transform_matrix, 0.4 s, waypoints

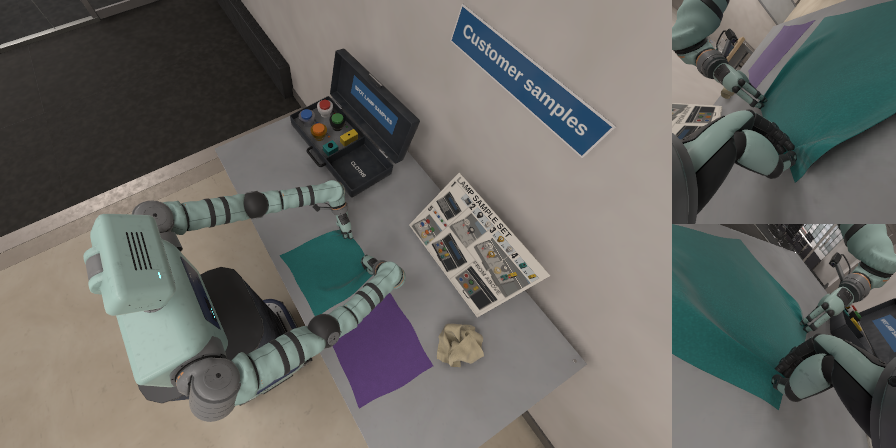R 582 -87 11, 0 0 -100, 0 100 0, 2, tips 14 36 101, 17 48 103, 3 53 104. L 582 86 11, 0 0 -100, 0 100 0, 2, tips 14 -35 101, 18 -47 103, 3 -52 104. Base. Camera 299 -369 1207, 21 38 -90, 86 -51 -2
right matrix: -1.000 0.005 0.000 0.582 0.005 1.000 0.003 -0.087 0.000 0.003 -1.000 0.011; gripper: 0.002; thumb: 0.014 0.036 0.101; index: 0.017 0.048 0.103; middle: 0.003 0.053 0.104
left matrix: -1.000 0.004 0.002 0.582 0.004 1.000 0.001 0.086 -0.002 0.001 -1.000 0.011; gripper: 0.002; thumb: 0.014 -0.035 0.101; index: 0.018 -0.047 0.103; middle: 0.003 -0.052 0.104
base: 0.000 0.000 0.000

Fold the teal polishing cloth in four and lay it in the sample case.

right matrix: -1.000 0.007 -0.003 0.582 0.007 1.000 -0.001 -0.083 0.003 -0.001 -1.000 0.009; gripper: 0.000; thumb: 0.014 0.042 0.099; index: 0.017 0.043 0.101; middle: 0.003 0.047 0.103
left matrix: -1.000 0.004 -0.001 0.582 0.004 1.000 0.004 0.081 0.001 0.004 -1.000 0.007; gripper: 0.000; thumb: 0.014 -0.042 0.100; index: 0.017 -0.042 0.102; middle: 0.003 -0.046 0.103
